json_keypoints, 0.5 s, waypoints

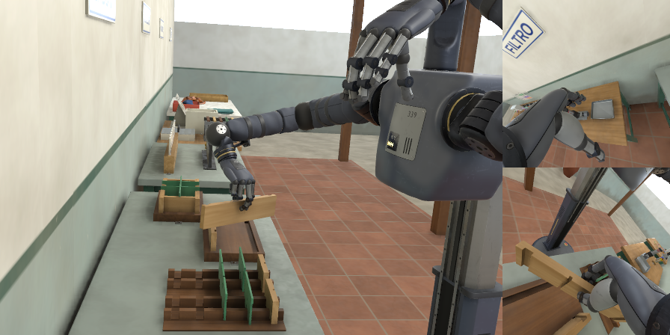R 375 -401 998, 1 0 -100, -48 88 0, 11, tips 16 32 124, 24 58 126, 6 58 125, -9 40 62, -19 36 57. L 396 359 1392, 0 0 -100, -95 -31 0, 96, tips 15 12 123, 21 -106 124, 4 -106 125, -13 -107 122, -28 -104 102. Camera 773 1024 1436, -28 -94 -21, -96 27 6
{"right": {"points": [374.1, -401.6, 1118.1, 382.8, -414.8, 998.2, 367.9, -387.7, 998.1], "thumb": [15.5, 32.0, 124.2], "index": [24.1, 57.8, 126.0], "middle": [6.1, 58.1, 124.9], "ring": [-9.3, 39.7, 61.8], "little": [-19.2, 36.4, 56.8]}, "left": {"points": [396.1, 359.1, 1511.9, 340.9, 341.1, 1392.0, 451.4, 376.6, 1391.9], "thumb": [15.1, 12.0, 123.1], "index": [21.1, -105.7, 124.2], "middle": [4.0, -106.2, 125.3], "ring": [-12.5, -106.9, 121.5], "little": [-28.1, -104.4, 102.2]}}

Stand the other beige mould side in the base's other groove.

{"right": {"points": [323.8, -479.8, 1113.5, 333.1, -484.2, 993.5, 314.4, -477.0, 993.5], "thumb": [17.4, 49.9, 118.2], "index": [22.2, 48.5, 122.8], "middle": [5.7, 50.5, 121.2], "ring": [-9.5, 39.9, 61.4], "little": [-18.5, 36.4, 57.1]}, "left": {"points": [395.9, 359.7, 1511.8, 340.7, 341.6, 1391.9, 451.2, 377.1, 1391.8]}}
